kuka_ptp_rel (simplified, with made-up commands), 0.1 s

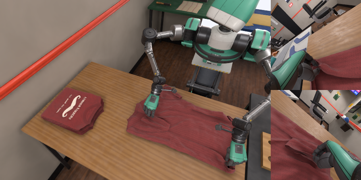R joints 108 54 -115 96 54 -44 62, 628 -247 852, 8 0 -100, 100 0 8, 0, tips 17 49 121, 23 58 125, 4 55 125, -13 51 122, -27 53 110. L joints 86 30 -85 61 48 -58 59, 724 209 830, 4 0 -100, -96 -27 -4, 0, tips 16 -40 122, 17 -55 124, 7 -45 63, -10 -43 56, -22 -42 51. Torso joints 211. Base. Camera 1207 -60 1746, -60 -31 -74, -43 90 -3

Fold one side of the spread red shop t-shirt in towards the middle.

R: PTP_REL {A1 0.24, A2 0.11, A3 0.26, A4 0.28, A5 -0.20, A6 -0.36, A7 0.17}
